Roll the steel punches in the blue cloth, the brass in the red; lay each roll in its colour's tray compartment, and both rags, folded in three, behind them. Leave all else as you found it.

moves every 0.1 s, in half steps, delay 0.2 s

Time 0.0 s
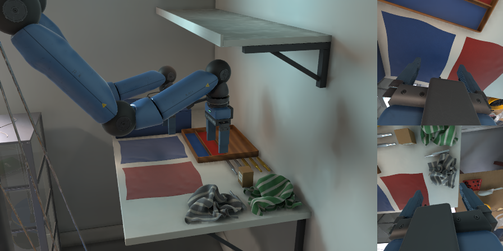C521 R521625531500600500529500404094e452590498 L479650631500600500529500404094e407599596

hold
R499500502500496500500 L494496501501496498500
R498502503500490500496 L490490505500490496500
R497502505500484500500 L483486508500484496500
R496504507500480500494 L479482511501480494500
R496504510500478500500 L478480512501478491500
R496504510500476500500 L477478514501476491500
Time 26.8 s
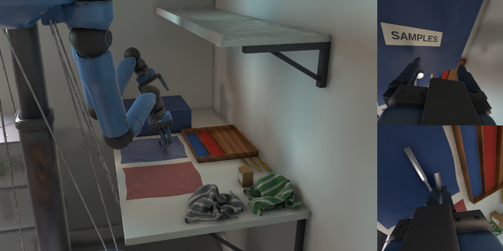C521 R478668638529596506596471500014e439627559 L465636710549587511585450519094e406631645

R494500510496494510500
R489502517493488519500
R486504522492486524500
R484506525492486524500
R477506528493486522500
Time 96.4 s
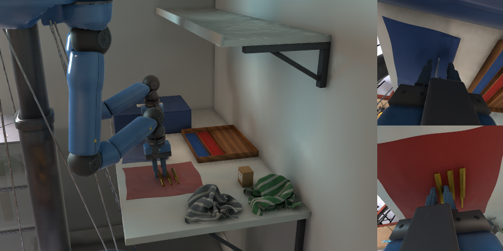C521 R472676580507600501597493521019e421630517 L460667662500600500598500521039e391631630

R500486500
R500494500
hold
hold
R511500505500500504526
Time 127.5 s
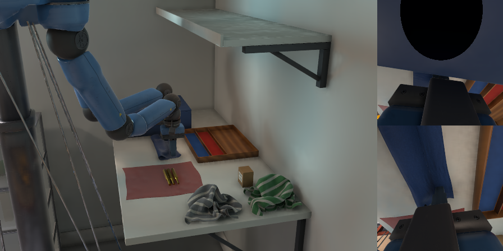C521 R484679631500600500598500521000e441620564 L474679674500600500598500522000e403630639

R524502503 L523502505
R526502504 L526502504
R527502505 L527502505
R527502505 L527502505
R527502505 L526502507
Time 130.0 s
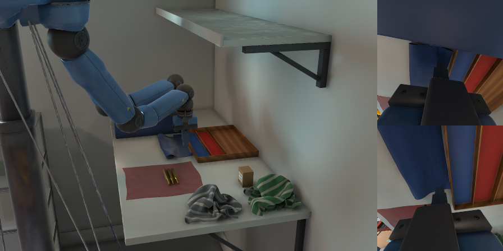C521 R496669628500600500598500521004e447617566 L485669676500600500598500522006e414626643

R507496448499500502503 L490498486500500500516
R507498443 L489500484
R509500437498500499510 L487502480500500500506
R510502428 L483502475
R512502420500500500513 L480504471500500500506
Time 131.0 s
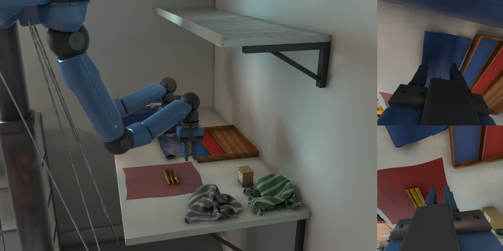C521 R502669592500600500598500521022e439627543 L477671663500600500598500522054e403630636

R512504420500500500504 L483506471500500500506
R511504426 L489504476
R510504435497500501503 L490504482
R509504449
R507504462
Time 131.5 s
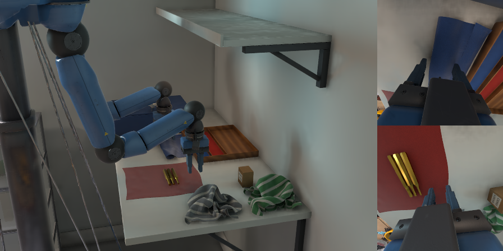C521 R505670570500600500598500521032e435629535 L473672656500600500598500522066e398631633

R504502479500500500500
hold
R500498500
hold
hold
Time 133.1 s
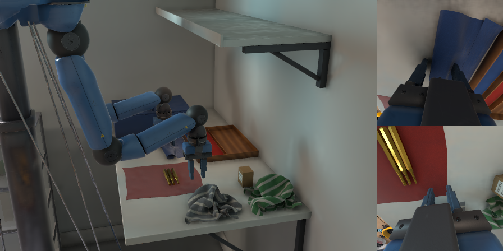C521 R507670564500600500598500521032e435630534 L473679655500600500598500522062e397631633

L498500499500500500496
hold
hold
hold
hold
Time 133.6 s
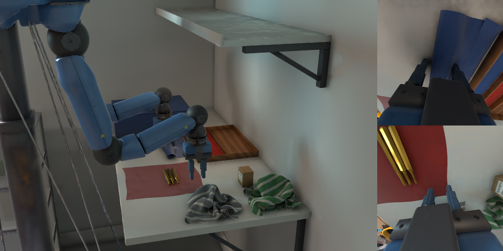C521 R507671564500600500598500521032e435630534 L473679655500600500598500522058e397631633

hold
L500500500500500500496
hold
L500500500500500500496
hold
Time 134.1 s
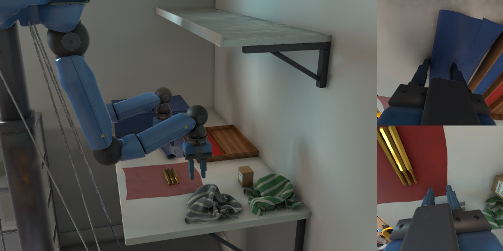C521 R507671564500600500598500521032e435630534 L473679655500600500598500522051e397631633

L500500500499500502495
hold
hold
L497500501500500500496
hold
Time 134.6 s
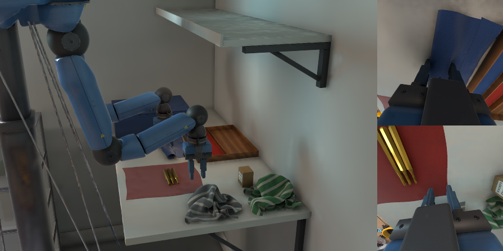C521 R507671564500600500598500521032e435630534 L474679655500600500598500522047e398631633

L500502500500500500506
L500502500
hold
hold
hold
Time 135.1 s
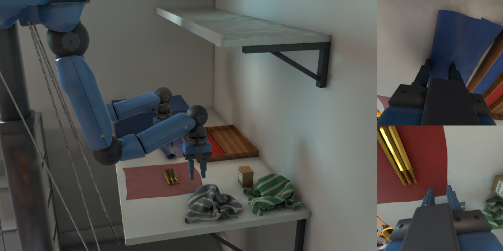C521 R507671564500600500598500521032e435630534 L473679655500600500598500522047e397631633

hold
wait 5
L500496500
L500492500
L500488500
L500488500500500500506
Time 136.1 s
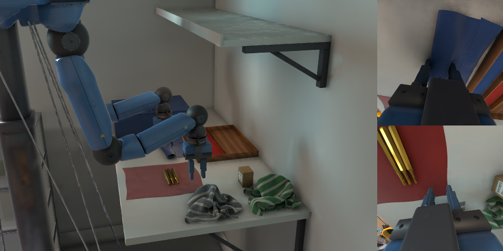C521 R507671564500600500598500521032e435630534 L474677655500600500598500522046e397631633

L500486500500500500506
L500486500500500500506
L500488500500500500506
L500490500
hold
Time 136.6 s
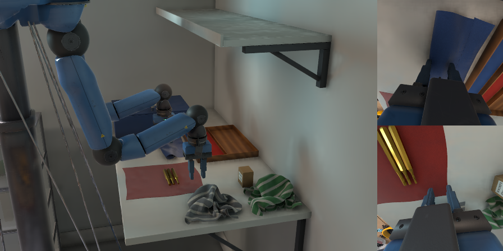C521 R507670564500600500598500521032e435630534 L473674655500600500598500522043e398631633

hold
L500500500500500500496
hold
L500498500500500500496
hold
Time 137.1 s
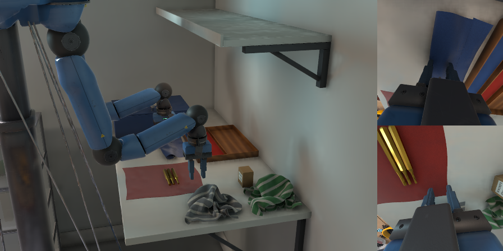C521 R507671564500600500598500521032e435630534 L473674655500600500598500522035e398631633

L500500500500500500496
hold
L500500500500500500496
L500496500
L500490500501500498497
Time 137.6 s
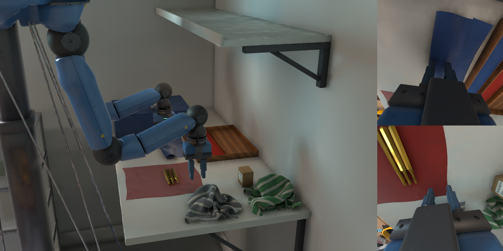C521 R507671564500600500598500521032e435630534 L474674655500600500598500522023e398631633

L500484500500500496500
L500482500500500496500
L502478501501500494500
L503476499501500494500
L503476499501500494500
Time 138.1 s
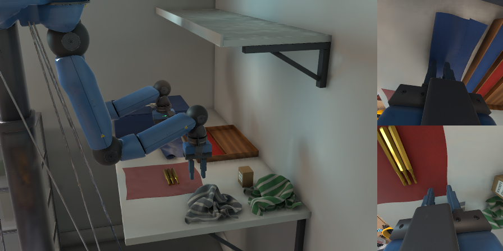C521 R507671564500600500598500521032e435630534 L474669655504600501598496522020e397631633

L502476501501500494500
L502474501501500494500
L502474501501500494500
L503474499500500496500
L503474499500500496500
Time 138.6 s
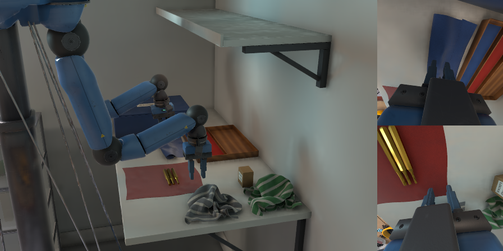C521 R507671564500600500598500521032e435630534 L475662656510599502597490522020e397631633

L502476501501500494500
L502478501501500494500
L502478501500500496500
L502480501500500496500
L502486501502500497500
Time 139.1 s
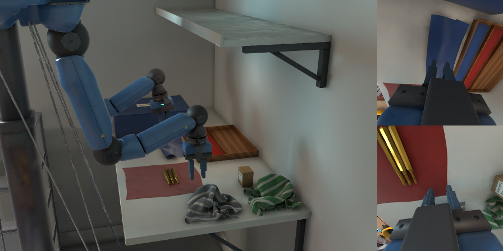C521 R507670564500600500598500521032e435630534 L475655656515599503596485521020e397631633

L501490498501500498500
L501492498
L500496500
hold
hold
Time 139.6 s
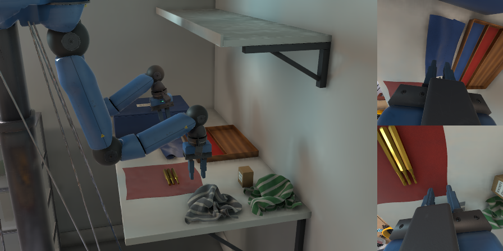C521 R507671564500600500598500521032e435630534 L475653656516599504596483521020e397631633

L502510501499500502497
L503522499500500504495
L504532500499500509500
L506536501498500511500
L506540501496500510500
L506540501496500510496
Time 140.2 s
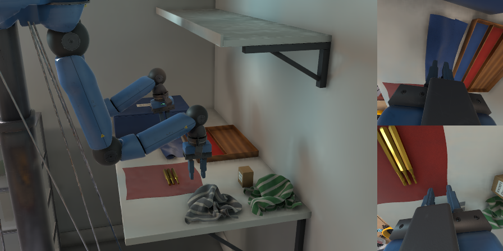C521 R507670564500600500598500521032e435630534 L476660656510599503597489522015e399631633

L505540503499500509500
L503538502499500509500
L504532500497500508500
L503528499499500506500
L500522500
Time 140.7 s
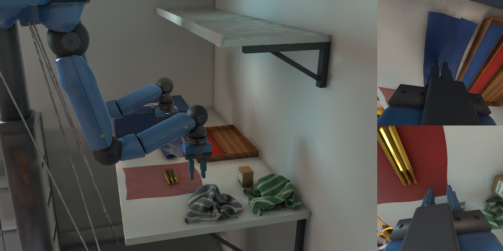C521 R507670564500600500598500521032e435630534 L478671656502600500598498522011e402630634

L500518500500500500503
L500514500
L498510499
L496504500500500500495
L491502499
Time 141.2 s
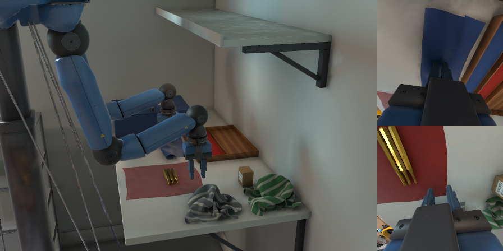C521 R507670564500600500598500521032e435630534 L478675656500600500598500522014e402630634

L488502497500500500495
L485500498
L482502496
L477502495
L473502495
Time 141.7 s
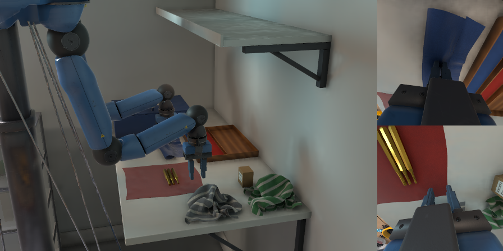C521 R507671564500600500598500521032e435630534 L475675656500600500598500522007e399631634

L471502494
L469502493
L468502494
L468502494
L469502493
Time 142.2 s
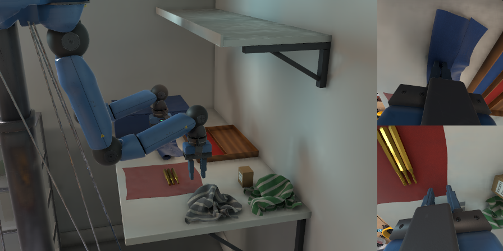C521 R507671564500600500598500521032e435630534 L468675654501600500598499522008e391632631

L469502493
L471502494
L473502495
L475502494
L479502496
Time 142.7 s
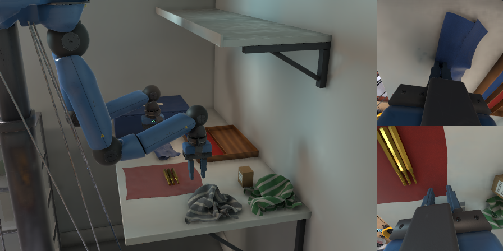C521 R507670564500600500598500521032e435630534 L460675652501600500598499522008e384632629

L482502496
L488502497
L492502497
L496494500
L500488500
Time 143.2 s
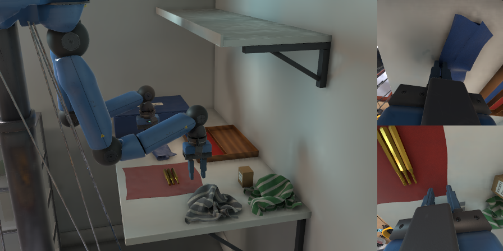C521 R507670564500600500598500521032e435630534 L455675651501600500598499522008e380632628

L511484502
L521484504
L533486507
L543486510
L541490509
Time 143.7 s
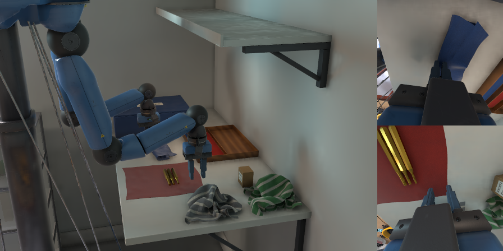C521 R507670564500600500598500521032e435630534 L458672652500600500598500522008e385632629

L533492507
L517496503
L504498500
hold
hold
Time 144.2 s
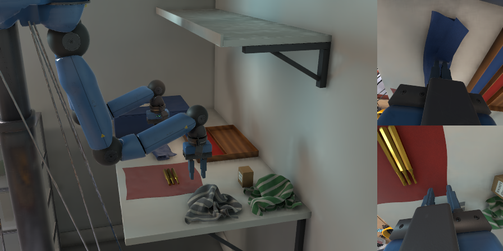C521 R507671564500600500598500521032e435630534 L467670654500600500598500522008e392632632

L500496500500512500505
L499494502500524500510
L499494502501532498500
L500494500500534500514
L500494500500536500500
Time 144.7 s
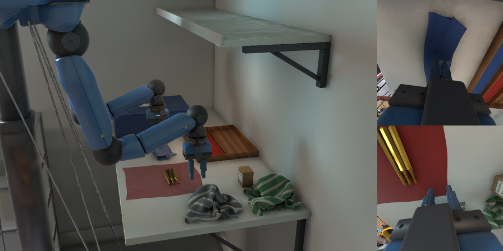C521 R507671564500600500598500521032e435630534 L466669654501600500600499506008e392632632

L499494502500538500506
L499496502500538500500
L500498500500536500504
L498500499500536500500
L498500499500538500503
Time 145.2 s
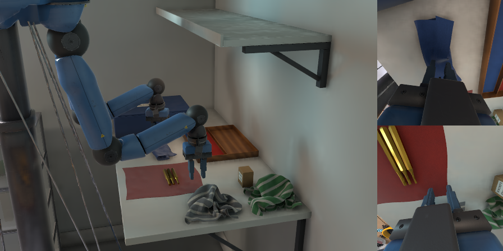C521 R507671564500600500598500521032e435630534 L466668654501600500596499472029e392632632

L499500502500538500500
L499502502500536500503
L499502502500536500500
L500502500500536500504
L500502500502536501500
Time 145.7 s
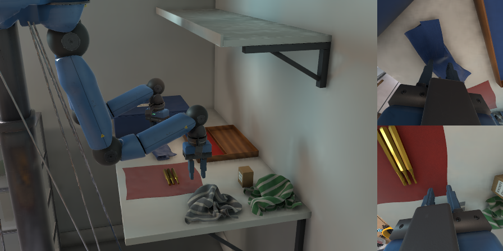C521 R507671564500600500598500521032e435630534 L466669654501600500580499440035e392632632

L500502500502538501504
L499504502500538500500
L499504502500536500504
L497504501500536500500
L498504499500536500505
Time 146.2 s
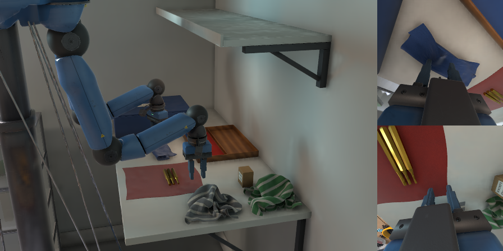C521 R507671564500600500598500521032e435630534 L466669655500600500557500418047e392632632

L500506500500534500500
L500506500500532500504
L499506502500526500500
L499508502500518500500
L500512500500510500500
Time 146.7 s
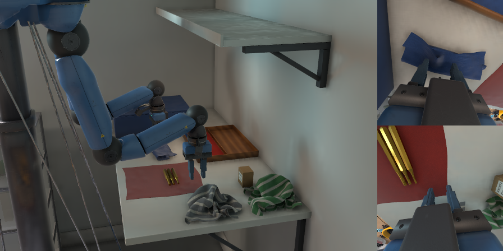C521 R507671564500600500598500521032e435630534 L466671655501600500528500404056e391632631

L500516500
L498516499
L498514499
L497508498
L492502497
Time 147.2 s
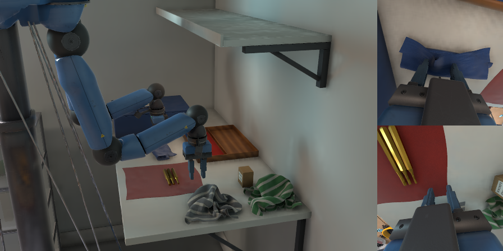C521 R507671564500600500598500521032e435630534 L466675655500600500521500402056e391632631

L488502497
L485502498
L480500497
L477500495
L473500495
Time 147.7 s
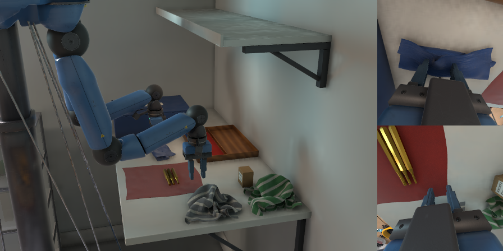C521 R507671564500600500598500521032e435630534 L462675654501600500521500402056e387632630

L471502494
L471502494
L471502494
L470502495
L470502495
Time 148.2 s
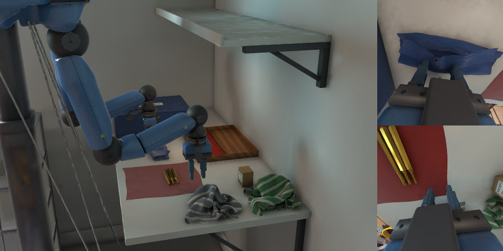C521 R507670564500600500598500521032e435630534 L455675652501600500521500402056e380632628

L471502494
L471502494
L474502496
L477500495
L482500496
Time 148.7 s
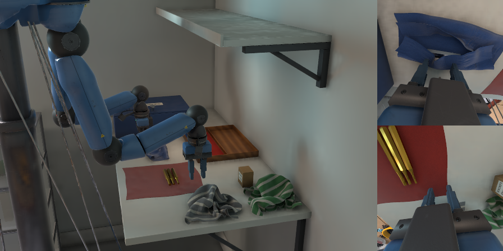C521 R507670564500600500598500521032e435630534 L447676651501600500521500402056e372631625

L486500496
L489500498
L492498497
L496490500
L500484500
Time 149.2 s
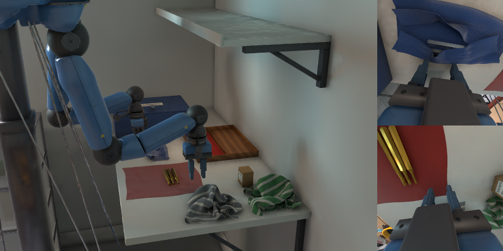C521 R507670564500600500598500521032e435630534 L443675650501600500521500402056e369630624

L512484503
L523486505
L533488507
L541490509
L540492508
